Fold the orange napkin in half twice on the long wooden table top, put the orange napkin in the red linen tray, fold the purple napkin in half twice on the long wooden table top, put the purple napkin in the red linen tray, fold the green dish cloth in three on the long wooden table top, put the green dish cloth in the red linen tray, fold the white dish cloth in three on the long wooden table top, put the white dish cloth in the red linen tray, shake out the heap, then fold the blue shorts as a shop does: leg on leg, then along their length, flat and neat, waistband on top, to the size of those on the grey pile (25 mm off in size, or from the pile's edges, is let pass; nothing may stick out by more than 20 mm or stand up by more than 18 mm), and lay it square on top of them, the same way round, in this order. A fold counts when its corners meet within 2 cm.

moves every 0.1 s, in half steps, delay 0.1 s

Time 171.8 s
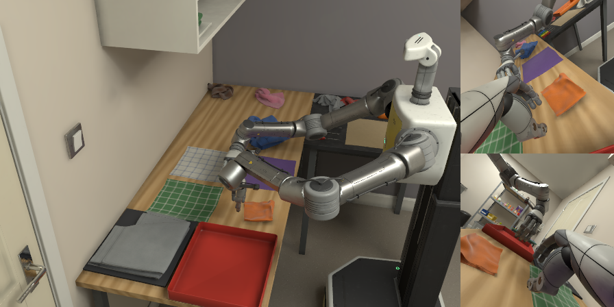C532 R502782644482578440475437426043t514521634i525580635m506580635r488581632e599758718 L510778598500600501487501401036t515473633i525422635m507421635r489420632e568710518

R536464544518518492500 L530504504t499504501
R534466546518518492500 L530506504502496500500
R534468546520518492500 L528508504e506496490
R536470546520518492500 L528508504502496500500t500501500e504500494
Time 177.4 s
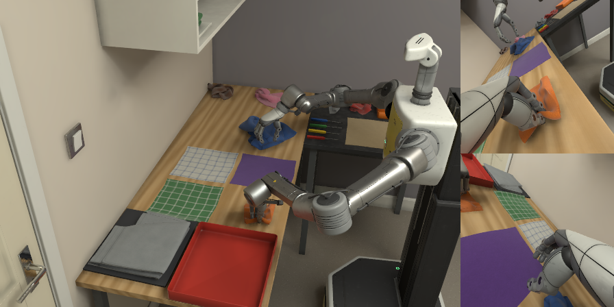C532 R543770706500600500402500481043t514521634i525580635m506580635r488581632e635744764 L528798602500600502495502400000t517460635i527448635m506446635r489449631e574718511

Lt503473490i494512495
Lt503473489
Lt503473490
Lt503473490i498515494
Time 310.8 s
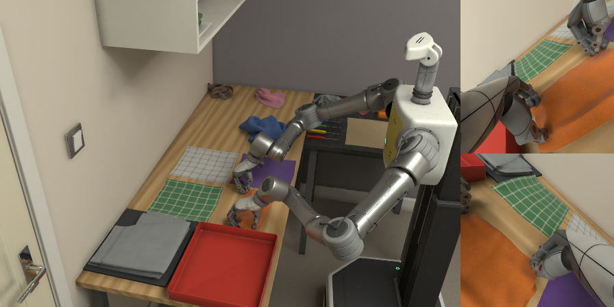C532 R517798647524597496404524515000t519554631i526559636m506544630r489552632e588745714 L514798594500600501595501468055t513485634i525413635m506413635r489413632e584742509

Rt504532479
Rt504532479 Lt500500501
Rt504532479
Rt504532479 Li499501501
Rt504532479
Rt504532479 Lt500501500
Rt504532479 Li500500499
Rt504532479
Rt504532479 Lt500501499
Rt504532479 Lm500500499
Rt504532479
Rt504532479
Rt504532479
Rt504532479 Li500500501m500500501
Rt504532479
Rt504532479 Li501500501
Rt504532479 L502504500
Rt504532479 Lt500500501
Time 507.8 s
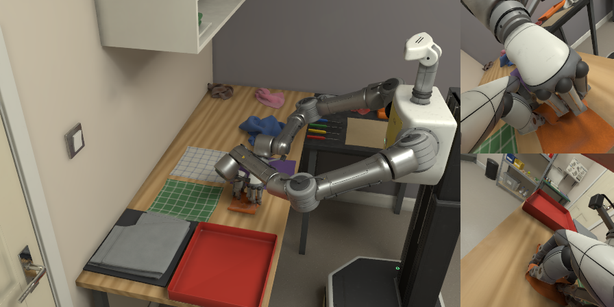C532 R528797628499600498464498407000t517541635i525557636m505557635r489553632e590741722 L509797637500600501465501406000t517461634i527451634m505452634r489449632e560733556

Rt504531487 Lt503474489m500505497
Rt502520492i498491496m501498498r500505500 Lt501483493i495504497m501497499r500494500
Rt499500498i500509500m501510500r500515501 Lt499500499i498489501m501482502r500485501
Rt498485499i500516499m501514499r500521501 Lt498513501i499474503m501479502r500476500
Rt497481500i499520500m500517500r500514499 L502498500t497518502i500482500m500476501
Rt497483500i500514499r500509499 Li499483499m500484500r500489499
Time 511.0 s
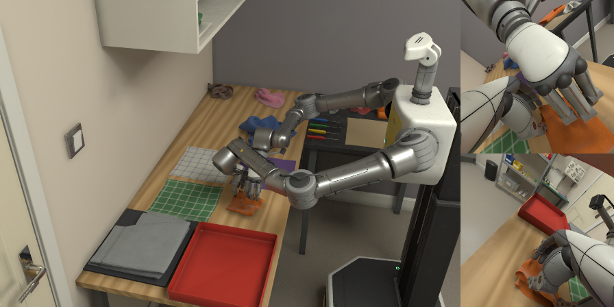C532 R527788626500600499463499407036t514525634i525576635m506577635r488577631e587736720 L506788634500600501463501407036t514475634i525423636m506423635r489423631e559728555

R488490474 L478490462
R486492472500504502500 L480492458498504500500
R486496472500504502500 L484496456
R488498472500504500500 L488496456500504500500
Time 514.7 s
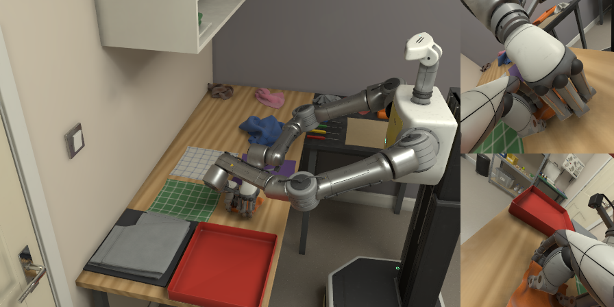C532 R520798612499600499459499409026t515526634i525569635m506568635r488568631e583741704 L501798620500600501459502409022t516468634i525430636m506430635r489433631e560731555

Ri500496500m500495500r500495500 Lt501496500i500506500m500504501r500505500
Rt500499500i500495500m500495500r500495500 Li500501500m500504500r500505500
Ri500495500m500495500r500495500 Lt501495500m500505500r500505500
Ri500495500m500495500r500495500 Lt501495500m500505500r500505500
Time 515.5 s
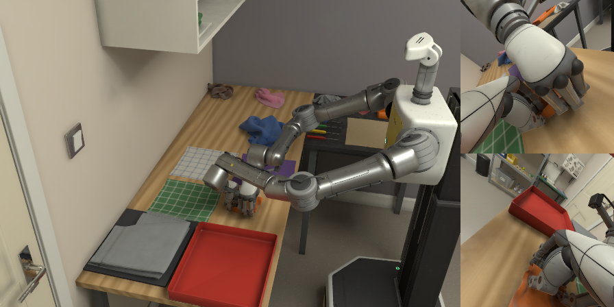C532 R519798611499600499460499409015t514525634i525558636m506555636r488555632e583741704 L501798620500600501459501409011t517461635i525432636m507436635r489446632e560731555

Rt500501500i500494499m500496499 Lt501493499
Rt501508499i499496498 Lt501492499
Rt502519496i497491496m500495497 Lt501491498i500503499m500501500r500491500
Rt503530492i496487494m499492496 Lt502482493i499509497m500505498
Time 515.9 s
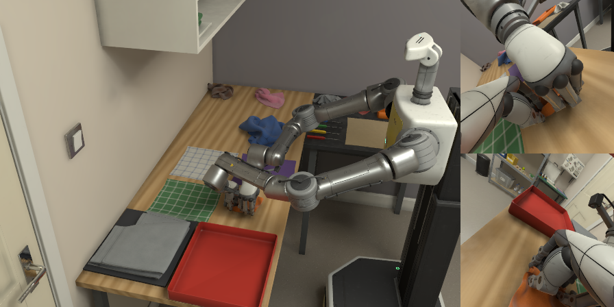C532 R519798612499600499460499409007t515528634i525552635m507551635r488552632e583741704 L501798620500600501459501409006t517456635i525431636m507435635r489447632e560731555

Rt503530491i496486494m499491496 Lt503473488i498515495m500508497r500493500
Rt503527491i497486494 Lt503472486i498515495m499509497
Rt503527490i495486493 Lt503473487
Rt503528490 Lt503473487
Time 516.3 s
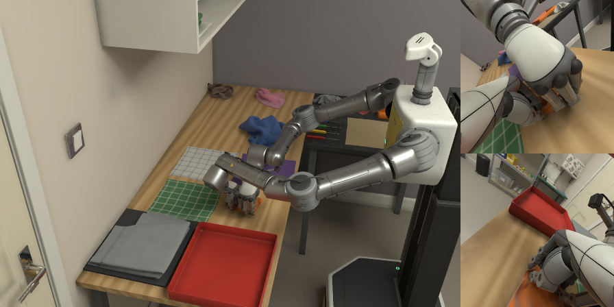C532 R519798611499600499460498409001t516534633i524551635m506551636r488551632e583741704 L501798620500600501459501409000t518453634i524435634m506437635r489440632e560731554

Rt503527490i496485493 Lt503473487m500508497
Rt503527490 L504506500500498500500t503473487
Rt503527490m499492495 Lt503473487
Rt503527490 Lt503473487
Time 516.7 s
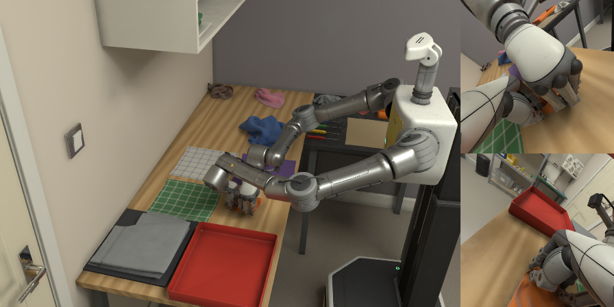C532 R520798611499600498460498409000t516534633i524550634m506551635r488551632e584741704 L501798620500600501460501409000t518453634i524435634m507437635r489440632e560731554

Rt503527490 L502506500t503473487
Rt503527490 Lt503473487
Rt503526490 Lt503473487
Rt503526490 Lt503473487
Rt503526490 Lt503473487
Rt503526490 Lt503473487
Rt503526490 Lt503473487
Rt503526490 Lt503473487
Rt503526490 Lt503473487
Rt503526490 Lt503473487
Rt503526490 Lt503473487
Rt503526490 Lt503473487
R502504502502500500500t503526490 L502502500t503473487
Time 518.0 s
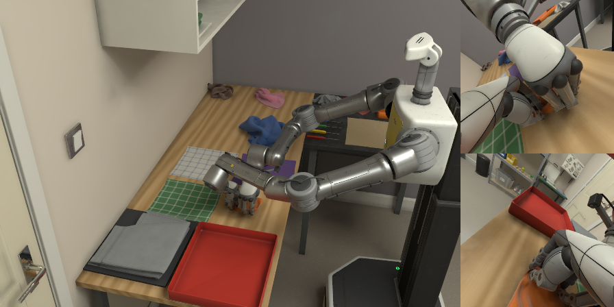C532 R520798611499600498460498409000t516535633i524550634m504551635r488551632e584741704 L501798620500600501460501409000t518453634i524435634m507437635r489440632e560731554

R500498502t503526490 L502498498500500500500t503473487
R500488500504500498500t503526490 L502488498502498498500t503473487
R502478500504498498500t503526490 L504478498506498498500t503473487
R504468498506498498500t503526490 L504470496506498498500t503473487
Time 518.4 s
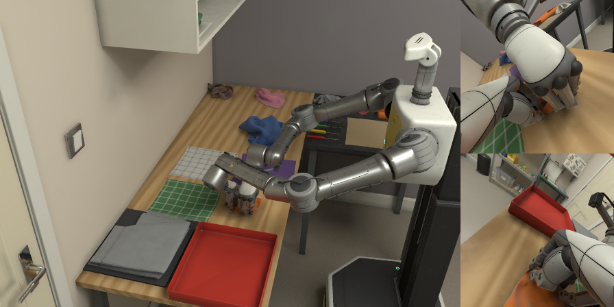C532 R519797611500600501460501408000t516536633i524550634m504551635r488551632e582739703 L500796620501600503460504408000t518452634i524436634m507437635r489440632e560731552

R504464498508498496500t503526490 L504464494506498498500t503473487
R502464498508498496500t503526490 L502464496508498498500t503474487
R502468498506498498500t503526491 L502468496508498496500t503474487
R502472498504498498500t503526490 L502474498506498496500t503474487
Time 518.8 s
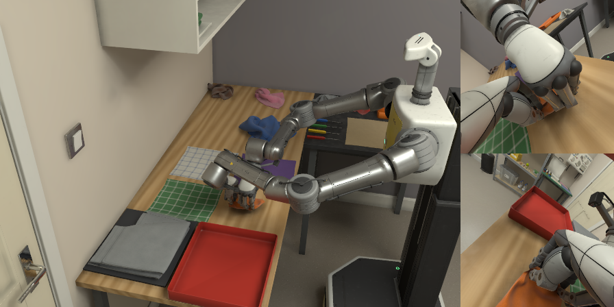C532 R519790611502600506462507408000t516536633i524550634m504551635r488551632e580734701 L500790619503600509462509408000t518452634i524435635m507436635r489440632e560729549

R502480500504498498500t503526490 L502478500504498498500t503474487
R502486500t503526490e492482490 L502486500t503474487
Rt503526490 Lt503474488
Rt503526490 Lt503475488
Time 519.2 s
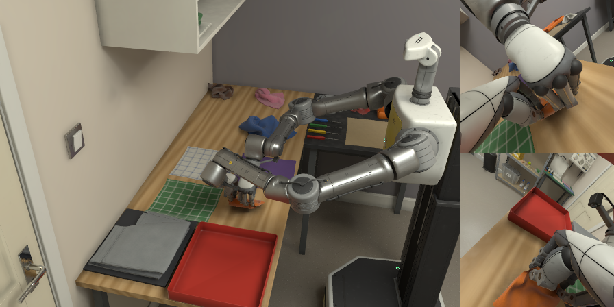C532 R519787611503600508463509408000t516536633i524551634m504551635r488551632e579730701 L500787618504599510463511408000t518451634i524435635m507436635r489440632e560728548

R502498502500500500500t503526490 Lt503475488
Rt503526490 Lt503475488
Rt503526490 Lt503475488
Rt503526490 Lt503475488
Rt503526490 Lt503475488
Rt503526490 Lt503475488
Rt503526490 Lt503475488
Rt503526490 Lt503475488
R504492502t503526490 L506490500502498500500t503475488
R506482504502498500500t503526490 L506482500t503475488
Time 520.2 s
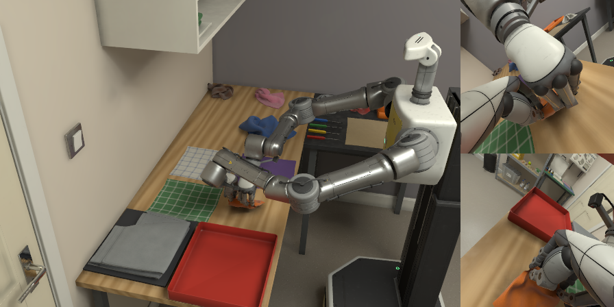C532 R519787611503600508463509408000t516536633i524551634m504551635r488551632e578730701 L500787618504599511463511408000t518451634i524435635m507436635r489440632e560728547

R508468504504496498500t503526490 L508470502504496500500t503475488
R510458506506494498500t503526490 L510458502504494498500t503475488
R514452506506494498500t503526490 L512450502506494498500t503475488e500482480
R516446508506492498500t503526490 L514446504506494498500t503475488e502480478
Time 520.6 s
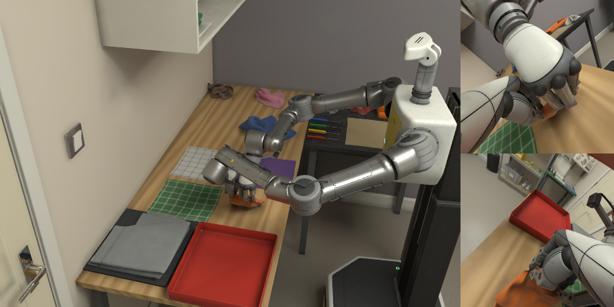C532 R521780612504599511466512407000t516536633i524551634m504551635r488551632e577725701 L502780619505599513466514407000t518451634i524435635m507436635r489440632e561726542

R518444510506492498500t503526490 L518444504506492498500t503475488e502484476
R520444512506492498500t503526490 L520444504506492498500t503475488e504486476
R524446512504490498500t503526490 L522446506506492498500t503475488e504484476
R524446512504490498500t503526490 L524448508504490498500t503475488
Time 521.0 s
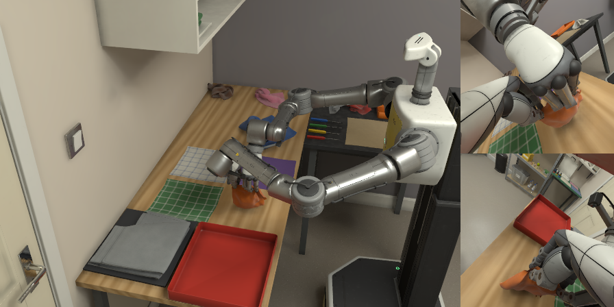C532 R524769614504599516471516406000t516536633i524551634m504551635r488551632e576717704 L505769619505598518471518406000t518451634i524435635m507436635r489440632e562722535

R524450514504492498500t503526490 L524452508504490498500t503475488
R524454514504492498500t503526490 L524456508504492498500t503475488
R522464512502492498500t503526490 L522464508504494500500t503475488
R518474510t503526490 L516472504502496500500t503475488
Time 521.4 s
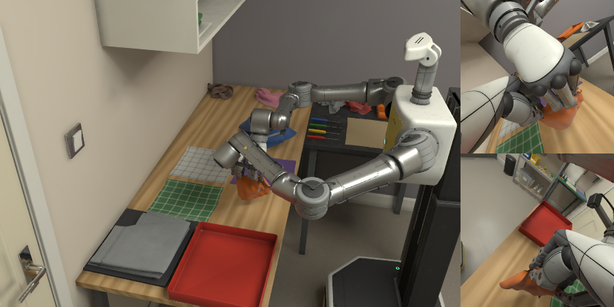C532 R529759616504598518478519404000t516536633i524551634m504551635r488551632e576712707 L509759621504598521478521405000t518451634i524435635m507436635r489440632e564719529

R512484508502498498500t503526490 L512484504t503475488
Rt503526490 Lt503475488
Rt503526490 L502498502500498500500t503475488
Rt503526490 Lt503475488
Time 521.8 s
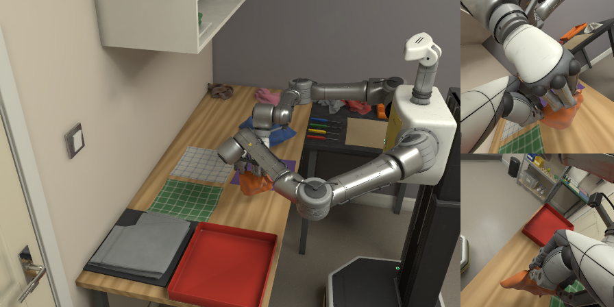C532 R531756617504598519480520404000t516536633i524551634m504551635r488551632e576711707 L511756621504598521479522405000t518451634i524435635m507436635r489440632e564718528

R502498500t503526490 L504498500500500500500t503475488
Rt503526490 Lt503475488
Rt503526490 Lt503475488
Rt503526490 L502498502t503475488 B500506500
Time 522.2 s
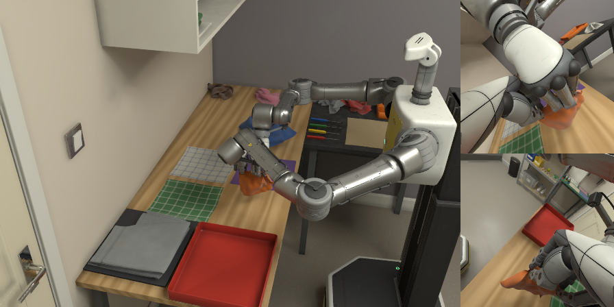C532 R531756617505598519480520404000t516536633i524551634m504551635r488551632e576711707 L511756621504598521480522405000t518451634i524435635m507436635r489440632e564719528

Rt503526490 Lt503475488 B500517500
Rt503526490 Lt503475488 B500530500
Rt503526490 Lt503475488 B500542500
Rt503526490 Lt503475488 B500551500
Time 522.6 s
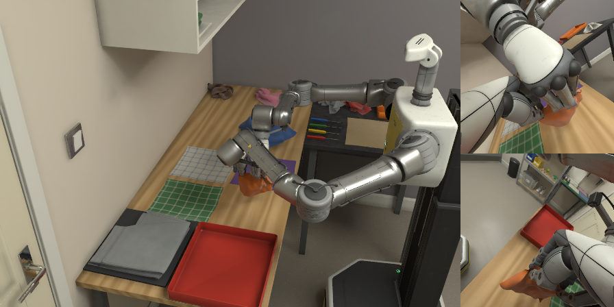C532 R529756609504598519480519404000t516536633i524551634m504551635r488551632e574711696 L510756614504598521480521404000t518451634i524435635m507436635r489440632e562718517

Rt503526490 Lt503475488 B500558501
Rt503526490 Lt503475488 B500562501
Rt503526490 Lt503475488 B500564500
Rt503526490 Lt503475488 B500563500
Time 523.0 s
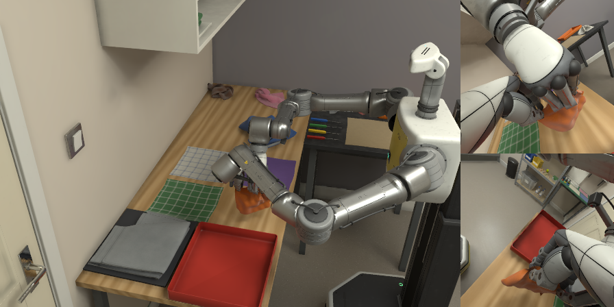C532 R525756583504598519480520404000t516536633i524551634m504551635r488551632e570711670 L506756588504598521480522404000t518451634i524435635m507436635r489440632e559719491

Rt503526490 Lt503475488 B500559501
Rt503526490 Lt503475488 B500553501
Rt503526490 Lt503475488 B500545500
Rt503526490 Lt503475488 B500535500
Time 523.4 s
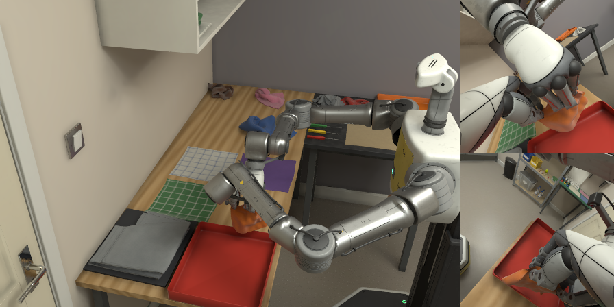C532 R522756559504598520480520404000t516536633i524551634m504551635r488551632e566711648 L502756563504598522480522405000t518451634i524435635m507436635r489440632e555719469

Rt503526490 Lt503475488 B500523500
Rt503526490 Lt503475488 B500511501
R504498506498500502500t503526490 Lt503475488
Rt503526490 Lt503475488
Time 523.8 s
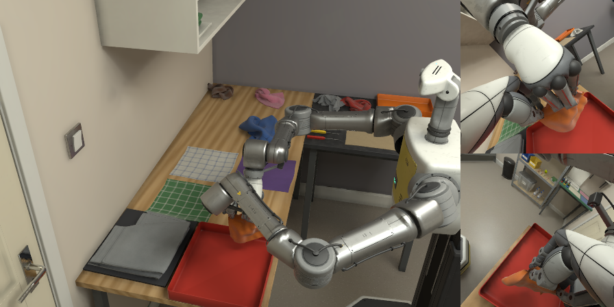C532 R521756551504598519480520404000t516536633i524551634m504551635r488551632e566711642 L501756555504598522480522405000t518451634i524435635m507436635r489440632e554718462

Rt503526490 Lt503475488
Rt503526490 Lt503475488
Rt503526490 Lt503475488
R502498500t503526490 Lt503475488
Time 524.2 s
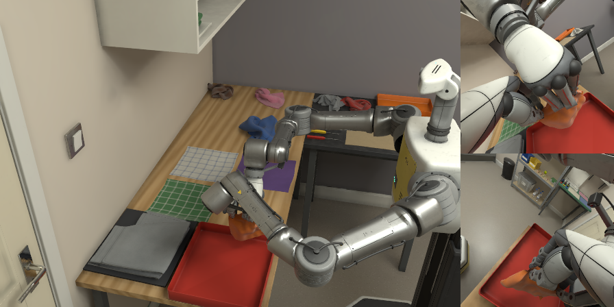C532 R521756551504598519480519404000t516536633i524551634m504551635r488551632e565711642 L501756555504598521480522404000t518451634i524435635m507436635r489440632e554719462

Rt503526490 Lt503475488
Rt503526490 Lt503475488
Rt503526490 Lt503475488
Rt503526490 Lt503475488
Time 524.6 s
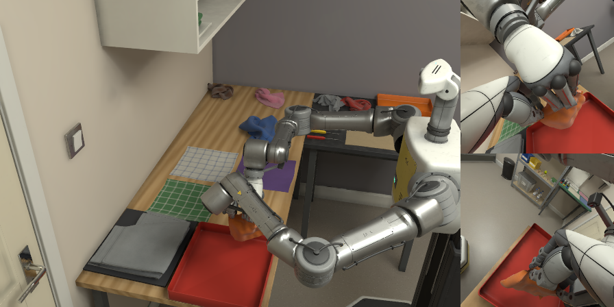C532 R521756551504598519480519404000t516536633i524551634m504551635r488551632e565711642 L501756555504598521480522404000t518451634i524435635m507436635r489440632e554719462

Rt503526490 Lt503475488
Rt503526490 Lt503475488
R502502502t503526490 L502502502t503475488
R500510502502500500500t503526490 L500510502502500500500t503475488
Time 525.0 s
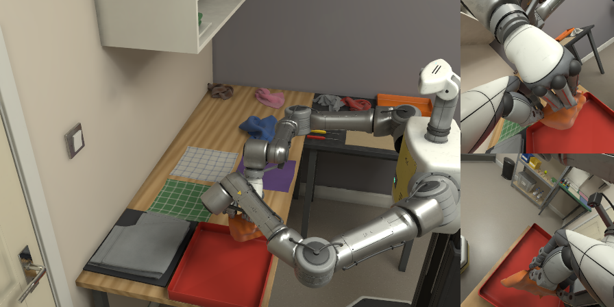C532 R521756551504598519480519404000t516536633i524551634m504551635r488551632e565711642 L501756555504598521480522404000t518451634i524435635m507436635r489440632e554719462

R498522500504500500500t503526490 L498522500504500498500t503475488
R498532498506500498500t503526490 L496532498506500498500t503475488
R498538496508500498500t503526490 L496538496508500498500t503475488
R498542494510500500500t503526490 L498542494510500498500t503475488
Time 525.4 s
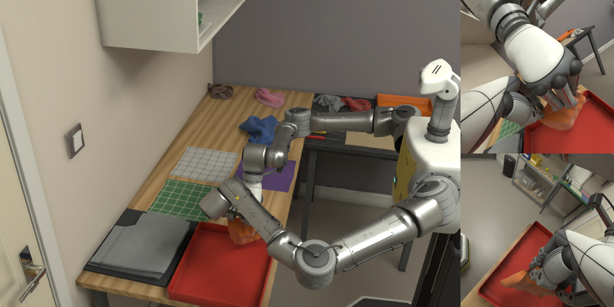C532 R520762551505597522480523405000t516536633i524551634m504551635r488551632e565713638 L500762555505597525480525405000t518451634i524435635m507436635r489440632e555724463

R498542488510500500500t503526490 L500542488510500498500t503475488
R498542480510500498500t503526490 L500542480510500500500t503475488
R498540472508500498500t503526490 L498538472510500500500t503475488
R498536468508500500500t503526490 L496536468508500498500t503475488
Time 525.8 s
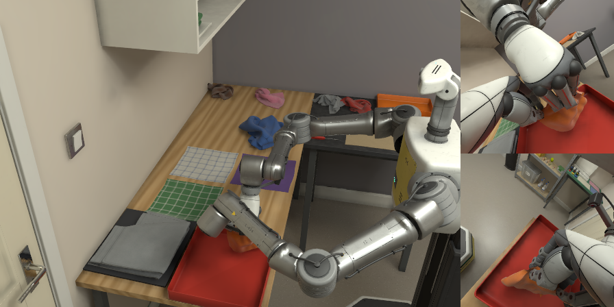C532 R519771547507595529481530407000t516536633i524551634m504551635r488551632e564716630 L499771552506595532481533408000t518451634i524435635m507436635r489440632e558731461

R498532466506500500500t503526490 L498536466506500498500t503475488
R498530466504500500500t503526490 L498532466t503475488e506512498
R496530464504500502500t503526490 L496530464502500500500t503475488e504508498
R496528462t503526490 L496526462502500500500t503475488
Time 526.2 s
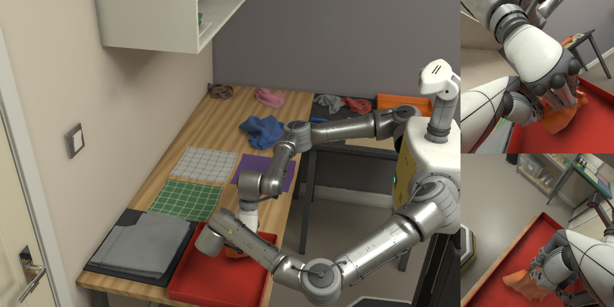C532 R518779540508594533481534408000t516536633i524551634m504551635r488551632e564719619 L498779544508593536481537409000t518451634i524435635m507436635r489440632e560734459

R496528460502500500500t503526490 L496528460502500500500t503475488
R496526460502500500500t503526490 L496526460502500500500t503475488
R496526462t503526490 L496526462t503475488
R496526464498500502500t503526490 L496528462t503475488
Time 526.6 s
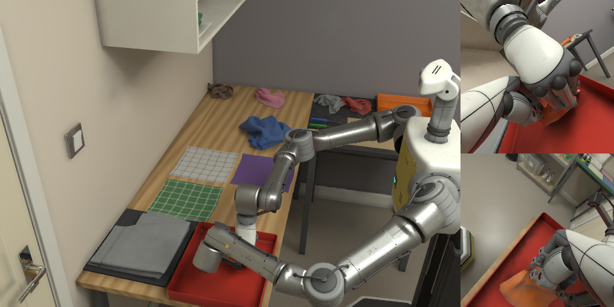C532 R516785531508593535481536409000t516536633i524551634m504551635r488551632e564721608 L496785536508592538481539410000t518451634i524435635m507436635r489440632e562737458

R498526464t503526490 L496528464496500500500t503475488
R498528462496500502500t503526490e510504446 L496526464t503475488
R498526464t503526490e510494448 L496524466496500500500t503475488
R496522468496500504500t503526490e508490450 L498524468t503475488
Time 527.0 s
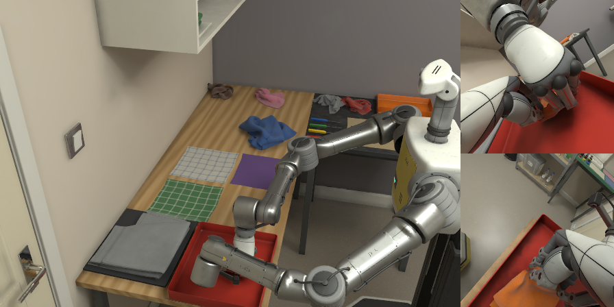C532 R515792523508594534481535408000t516536633i524551634m504551635r488551632e566722597 L495792527508593537481538409000t518451634i524435635m507436635r489440632e563739458

R498518474t503526490e510492458 L498520474496500502500t503475488
R500512482t503526490e508492462 L500514480t503475488
R502506490t503526490 L502506490t503475488
R502500498t503526490 L502500496t503475488
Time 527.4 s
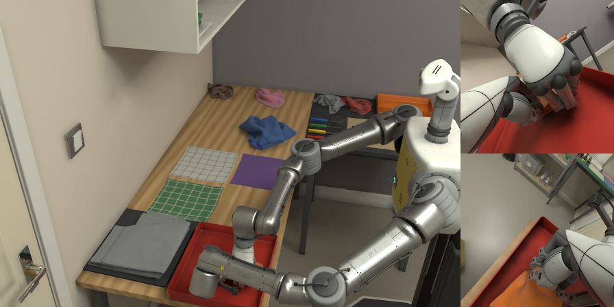C532 R514796518507594533480534408000t516536633i524551634m504551635r488551632e567720591 L494796522507593535481536409000t518451634i524435635m507436635r489440632e563739458

Rt503526490 Lt503475488
Rt503526490 Lt503475488
Rt503526490 Lt503475488
Rt503526490 Lt503475488
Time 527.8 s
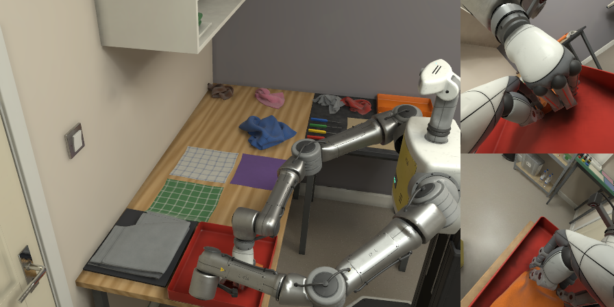C532 R513796517507594533480533408000t516536633i524551634m504551635r488551632e568720591 L494796521507593535481536409000t518451634i524435635m507436635r489440632e563739458

Rt503526490 Lt503475488
Rt503526490 Lt503475488
Rt503526490 Lt503475488
Rt503526490 Lt503475488
Rt503526490 Lt503475488
Rt503526490 Lt503475488
Rt502525490r500501500 Lt503475488
Rt501517494i499494497m502499498r500505500 Lt501486493i499508497m499504498r500496500
Rt499502499i501511501m502513501r500516501 Lt498507499i500498499m500495499r500490500
Rt498491501i501522502m502519501r500519500 Lt496522500i500490500m500489500r500491499
Rt498487501i501523500m501523500r500520500 Lt496525501i501489501m500488500r500489500
Rt498487501i500519498m500515499r500512499 Lt497518501m500492501r500492500
